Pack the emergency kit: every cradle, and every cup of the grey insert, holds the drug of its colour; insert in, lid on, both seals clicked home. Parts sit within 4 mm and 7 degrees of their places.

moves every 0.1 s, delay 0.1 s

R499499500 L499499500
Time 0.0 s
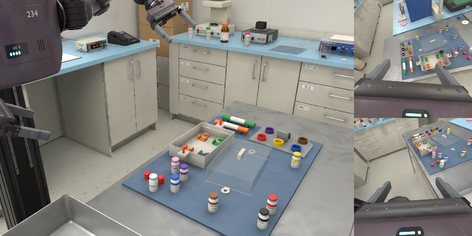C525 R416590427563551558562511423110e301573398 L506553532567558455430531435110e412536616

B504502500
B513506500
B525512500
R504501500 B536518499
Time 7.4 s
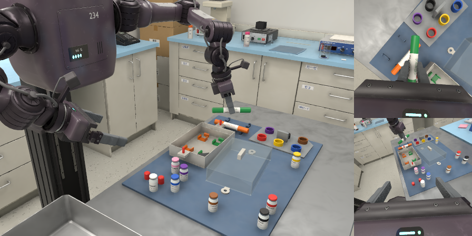C525 R462590420563551558562511422110e347573392 L549620513531595502509500400019e514541579

L486499478500484500500e525478462
L486498479500483500500e521477461
L483499477500482500500e520478455
L482501476500481500500e517479452
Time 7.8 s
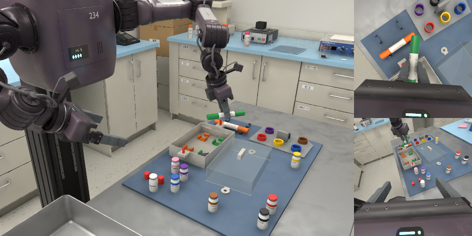C525 R462590420563551558562511422110e347573392 L544620504529595509531500405019e522534567

L483501476500481500500e513484451
L482503475500480500500e509485450
L482506475500481500500e506487452
L483509477500481500500e502489453
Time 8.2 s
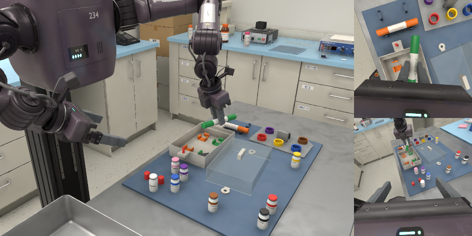C525 R462590420563551558562511422110e347573392 L535621491525595519560500420019e528525541

L484515479499481500500e499491455
L489520485499483500500e498499463
L494522493499487500500
L497518499500492500500
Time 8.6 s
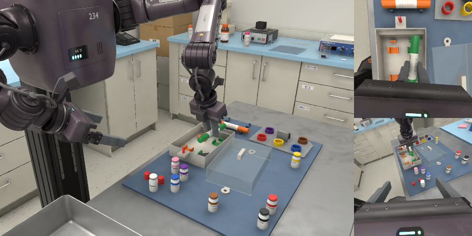C525 R462590420563551558562511422110e346573392 L530629483520595525579500438019e528524526

L499509501
hold
hold
hold
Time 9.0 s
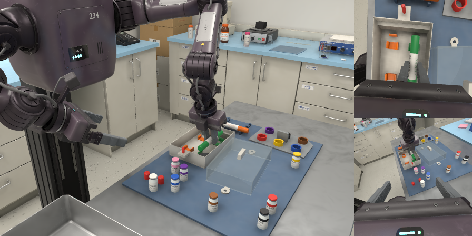C525 R462590420563551558562511422110e346573392 L529632483518595526582500442019e528526524

hold
hold
L500499502
L500499503
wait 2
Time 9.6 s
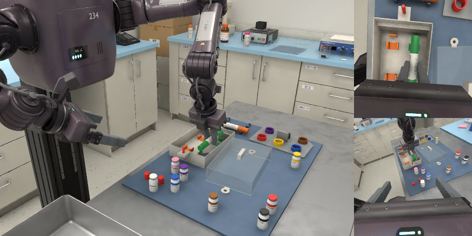C525 R462590420563551558562511422110e346573392 L530632483518595526582500442019e528526525

hold
L500506500
L500512500
L500513501
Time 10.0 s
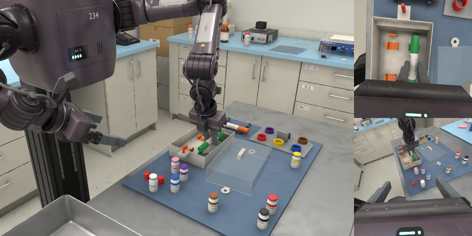C525 R462590420563551558562511422110e346573392 L530635483518595526582500442019e528527524

L500511501
L500508501
L499506502500500500510
hold
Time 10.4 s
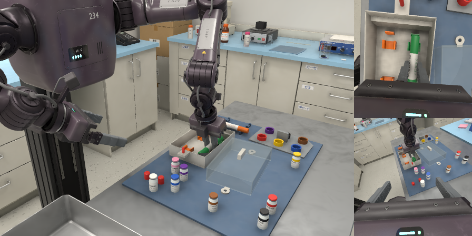C525 R462590420563551558562511422110e346573392 L530639483518595526582500442019e528530523

hold
hold
hold
L500492501500503500500
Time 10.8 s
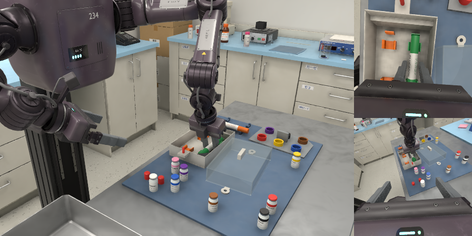C525 R462590420563551558562511422110e346573392 L530639483518595526581500442029e528530523

L500483501500507500500
L502478503500512500500
L504477506500517500503e499482515
L506479510499519500500e498481520
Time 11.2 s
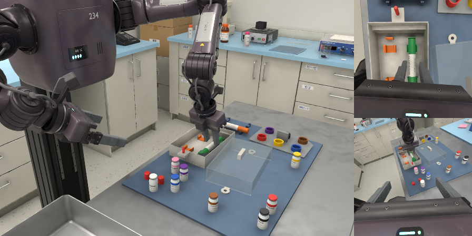C525 R462590420563551558562511422110e346573392 L531631484523595522570500429029e528524528

L507481513499519500506
L509484516500518500500
L511487518500518500510
L511490519500519501500
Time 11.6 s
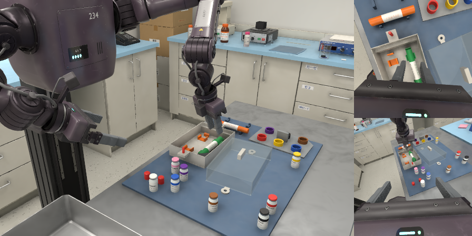C525 R462590420563551558562511422110e346573392 L535624490528595514547500412039e527518541

L511493520500519500503
L512495520500519500500
L512497521500519500500e490513544
L511498521500519500500e488522546
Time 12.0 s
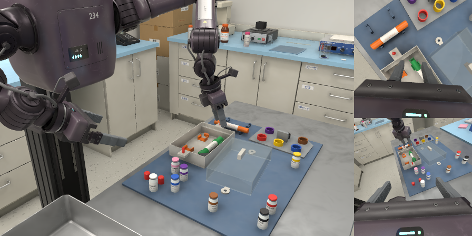C525 R462590420563551558562511422110e347573392 L540621499530595506520500402042e523520559

L511499521500519500500e485523543
L512499521500519500500e481520541
L512499520500519500500e478520539
L511500520500519500500e477521535
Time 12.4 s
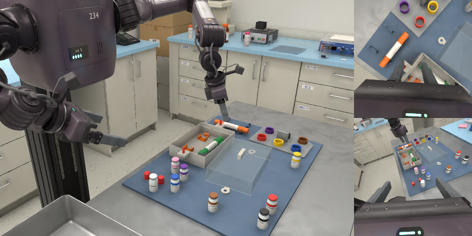C525 R462590420563551558562511422110e347573392 L545621507530595498495500400042e517527574

L510501521501519500500
L511501521501519500500
L511502520500519500500
L509507519500519500500
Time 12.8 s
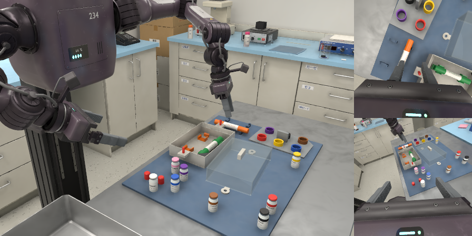C525 R462590420563551558562511422110e347573392 L550622516528596490467500406042e507535588

L508511516500519500500
L505515511500515500500
L502518505500510500500
L500512502500505500500
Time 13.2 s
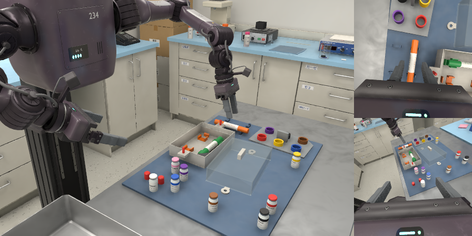C525 R462590420563551558562511422110e347573392 L553629522524596483444500417042e500539593

L499503500500502499500
hold
hold
hold
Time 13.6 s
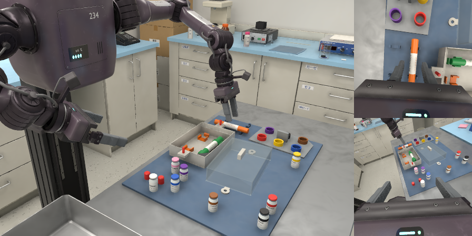C525 R462590420563551558562511422110e347573392 L553630522524595483442500418042e500539594

hold
L499499499
hold
hold
hold
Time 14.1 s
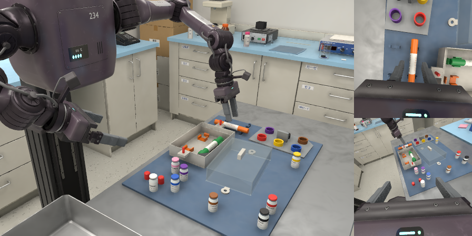C525 R462590420563551558562511422110e347573392 L553630521524595483442500418042e500539594

L498508500500500501500
L498517500500500501491
L499519500
L499515500
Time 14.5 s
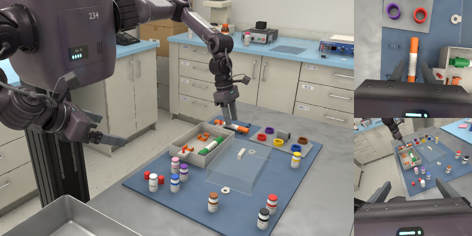C525 R462590420563551558562511422110e347573392 L553636521523596483442500418042e502538592

L499511501
L499507500
hold
hold
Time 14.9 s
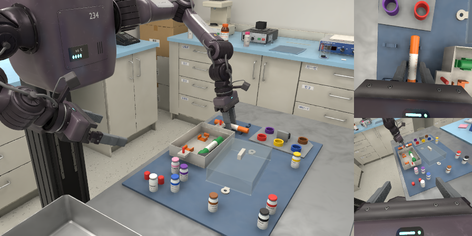C525 R462590420563551558562511422110e347573392 L553640521523596483442500418033e504538591

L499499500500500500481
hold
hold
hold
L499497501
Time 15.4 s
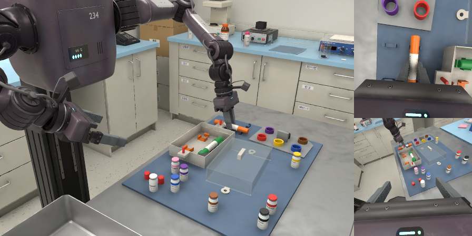C525 R462590420563551558562511422110e347573392 L553639521523596483442500418019e504538591

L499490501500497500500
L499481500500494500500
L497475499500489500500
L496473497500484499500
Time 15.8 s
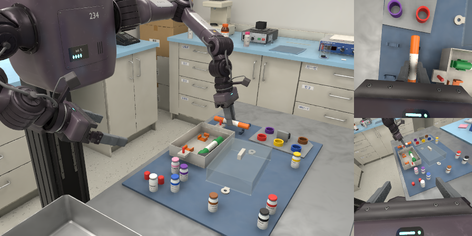C525 R462590420563551558562511422110e347573392 L553633521525596485450499413020e502538592

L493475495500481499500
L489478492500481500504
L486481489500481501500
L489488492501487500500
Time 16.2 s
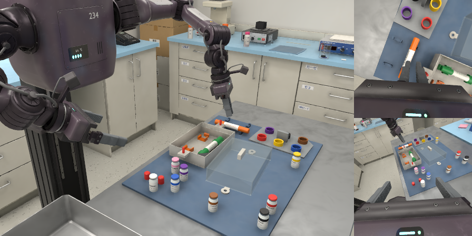C525 R462590420563551558562511422110e347573392 L548623518528596493477499403014e505537590

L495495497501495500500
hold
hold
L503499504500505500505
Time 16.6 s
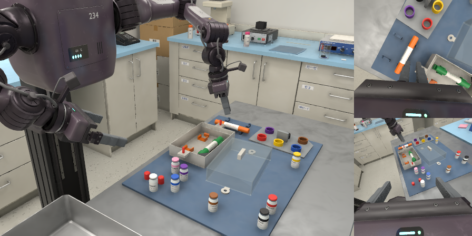C525 R462590420563551558562511422110e347573392 L547622517529596495481500402014e506536588

L507499506500510500527
L510501509500514500500
L511503510500517499511
L509508508500518499500
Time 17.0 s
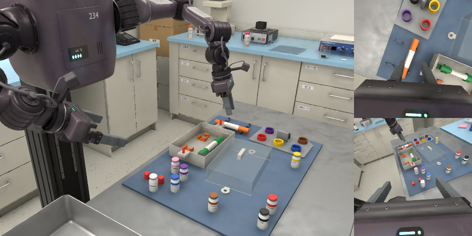C525 R462590420563551558562511422110e347573392 L551622520527596490465500406044e503537591

L505513505500517500500
L502517502500514500500
L500516501499510500500
L498510500
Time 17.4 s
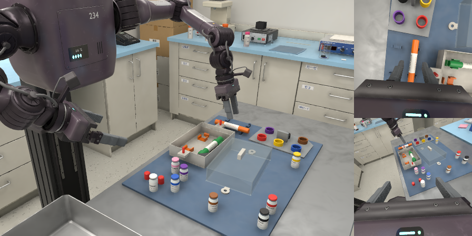C525 R462590420563551558562511422110e347573392 L554629521524596483443500418044e500539593

L499503501500501500500
L499499500
hold
L499500500
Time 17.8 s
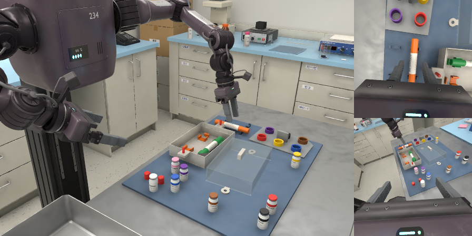C525 R462590420563551558562511422110e347573392 L553630521524596483442500418044e501539593

L499507500
L498515499500500499489
L498517499
L499515500
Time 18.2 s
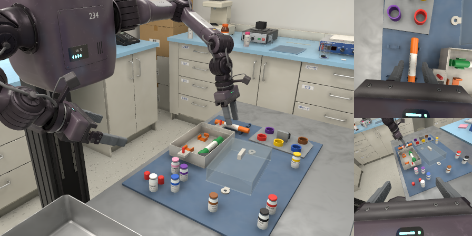C525 R462590420563551558562511422110e347573392 L553635521524596483442500418043e502539592

L499511500
L499507500
hold
hold
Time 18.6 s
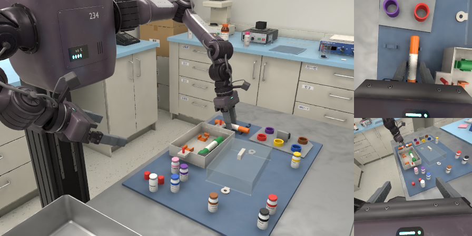C525 R462590420563551558562511422110e347573392 L553639521524595483442500418033e503539591

L499499500500500500481
hold
hold
hold
hold
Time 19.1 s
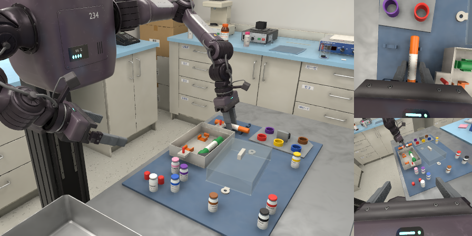C525 R462590420563551558562511422110e347573392 L553639521524596483442500418019e503539591

hold
L499497501
L499487501
L498476500500499500500
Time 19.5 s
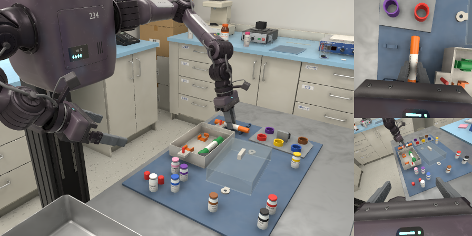C525 R462590420563551558562511422110e347573392 L553637521524596483442500418019e502539592

L497471499500494500500
L496471498500488500500
L493476494500484500500
L489482491500483500500
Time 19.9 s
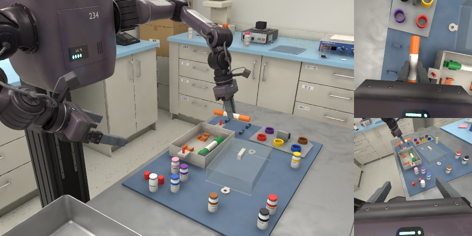C525 R462590420563551558562511422110e347573392 L552625520527595487456500410019e501538593

L486487488500482500500
L484490487500482500500
L483493487500482500500
L482495487500482500500
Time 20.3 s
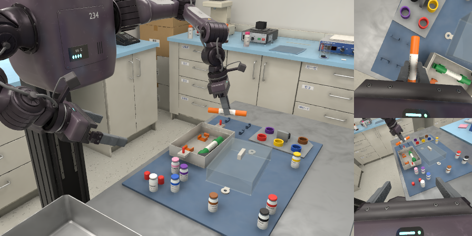C525 R462590420563551558562511422110e347573392 L545621514529595495482500402019e507536587

L482497486500481500500
L482498486500481500500
L482498486500482501500e522490469
L481499486500482501500e521486466
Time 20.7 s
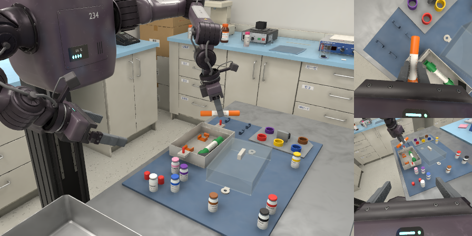C525 R462590420563551558562511422110e347573392 L538620508529596503509500400019e517533576

L481499486500481500500e520486463
L482500486500481500500e517485464
L481501486500481500500e515484461
L482502487500482500500e512486461
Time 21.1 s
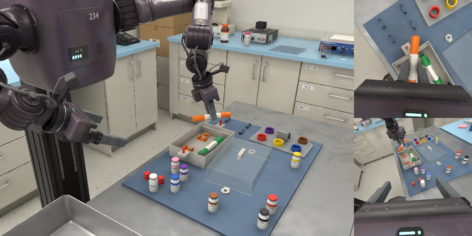C525 R462590420563551558562511422110e347573392 L530621502528595511537500407019e524526560

L482503487500482500500e510486462
L482504487499481500500e506487460
L481506487499481500500e504489462
L482508488500482501500e502493463
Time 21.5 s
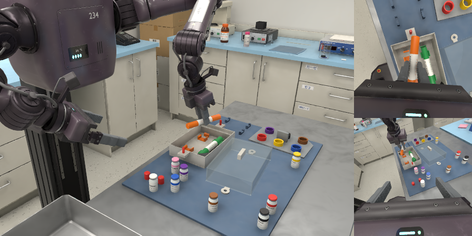C525 R462590420563551558562511422110e347573392 L522623496524595518561500421019e527521543

L485512489500482501500e501496466
L488516492500482500500e502504474
L493519496499486500500e502511483
L497519500499491500500
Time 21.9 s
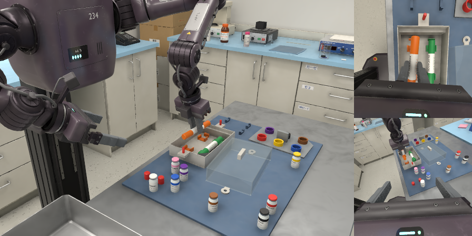C525 R462590420563551558562511422110e347573392 L517629491518596523579500439019e528522531

L499512502500495500500
hold
hold
hold
hold
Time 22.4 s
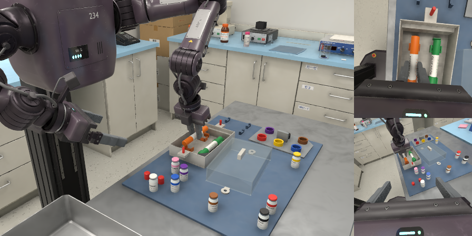C525 R462590420563551558562511422110e346573392 L517633492517596524582500442019e528524530

hold
hold
L500499502
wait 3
L500505501500500499500
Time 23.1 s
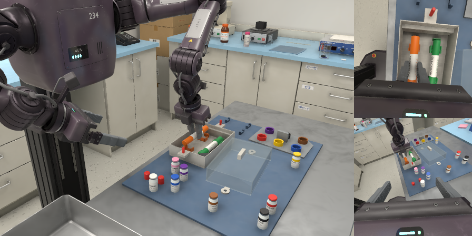C525 R462590420563551558562511422110e346573392 L517633492517596524582500442019e528524530

L500511501501500499500
L500512502
L499511502
L499508501
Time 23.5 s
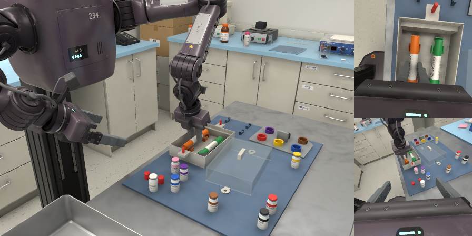C525 R462590420563551558562511422110e347573392 L518637492518595525582500442019e529526528

L499506501500500500510
hold
hold
L500500501
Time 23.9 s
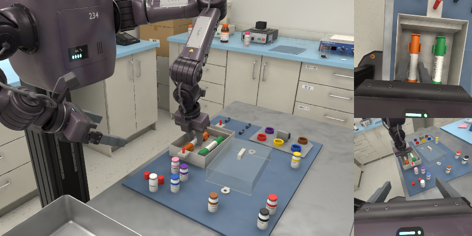C525 R462590420563551558562511422110e346573392 L517639492518595525582500442029e529528527

L500498501
L500487501500501500500
L501475499500504499500
L504469492500510499500
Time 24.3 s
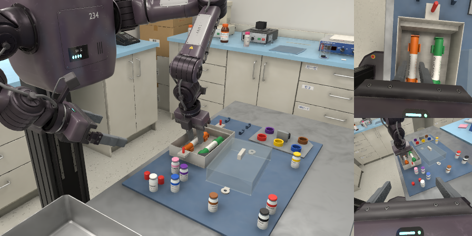C525 R462590420563551558562511422110e346573392 L518634492519595525580500440029e528525528

L509469483500516500503e495478496
L514474474501518500500e492473484
L518482468501519499506e490475476
L520488464501519499500
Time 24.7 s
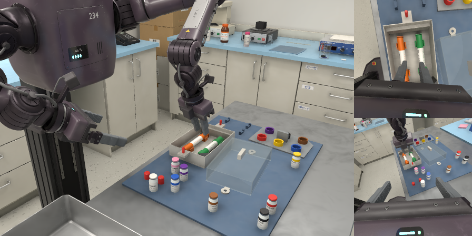C525 R462590420563551558562511422110e347573392 L524623481525595520562500421034e525514523

L520492463500519499505
L519495463500519499500
L520497464500519499504
L520499463500520499500
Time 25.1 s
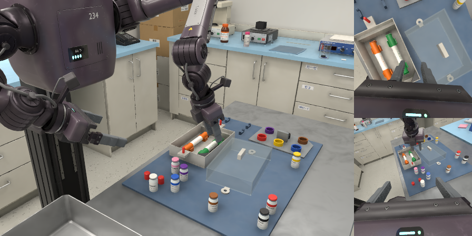C525 R462590420563551558562511422110e347573392 L533620464531594513537501407043e523513514

L520500463500520498500
L519499463499519498500e497508484
L519499463499519499503e499511487
L519499464499519499500e500515488
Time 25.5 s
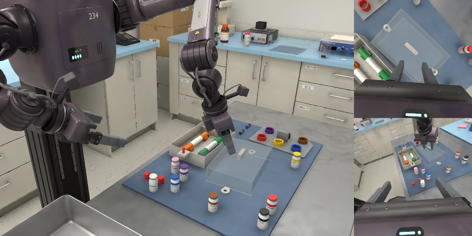C525 R462590420563551558562511422110e346573392 L542621447535594503508501400046e522516507

L519499463499519499500e498514486
L519499463500519499500e496513484
L518499462499520499500e496514484
L518499463499519498500e495514484
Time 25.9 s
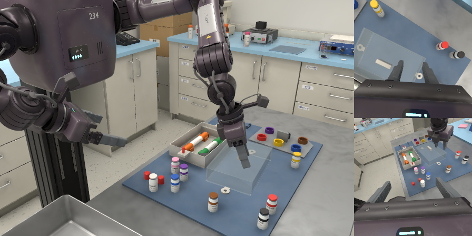C525 R462590420563551558562511422110e346573392 L550620430535593492478500402046e520522501

L519499464499519498500
L519499463499519499500
L518501465499519499500
L513508473499515499500
